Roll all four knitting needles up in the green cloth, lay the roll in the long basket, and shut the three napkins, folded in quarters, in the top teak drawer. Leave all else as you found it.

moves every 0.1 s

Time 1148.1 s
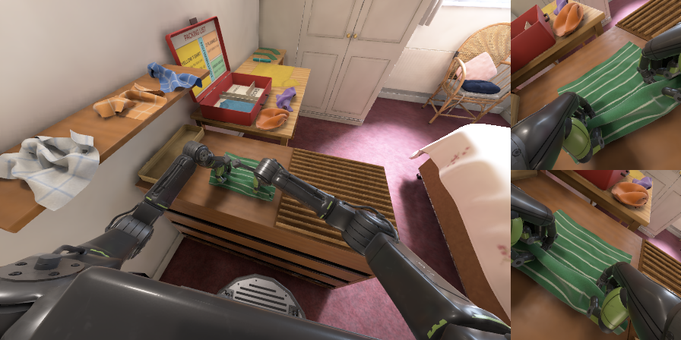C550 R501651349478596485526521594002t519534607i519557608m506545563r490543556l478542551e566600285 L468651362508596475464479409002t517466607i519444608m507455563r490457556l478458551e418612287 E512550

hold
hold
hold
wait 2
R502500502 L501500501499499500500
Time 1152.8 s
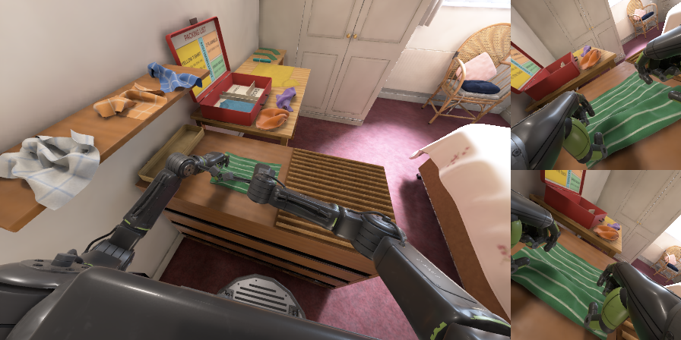C550 R501637349488597523526480595020t517523606i517571608m506544574r490540566l479539560e570602283 L468637362524597511464520409020t517477606i517429608m506456574r490459566l479461559e409616273 E512550

Re501497502
hold
R501499499
Li500499500
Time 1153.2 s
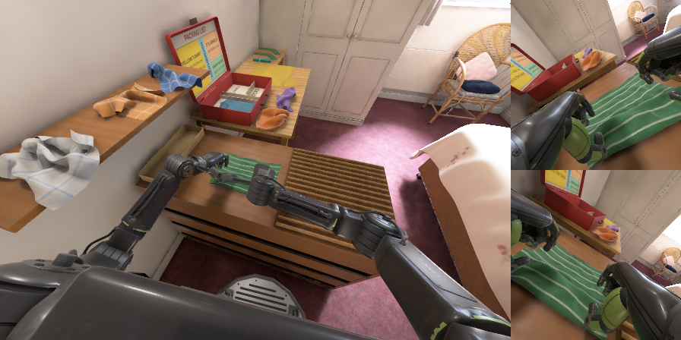C550 R501637349489596524526479594020t517523606i517571608m506544574r490540566l479539560e571601283 L468637362523596512464520409020t517477606i517429608m506456574r490459566l479461559e409616272 E512550

Lt513494503i500492503m500500505r500501501
Lt537476501i500469508m499489532r500502514l500501506
Lt547456490i502443498m497446550r496477546l496493530
Lt535443475i509443486m498403527r493425547l487458544
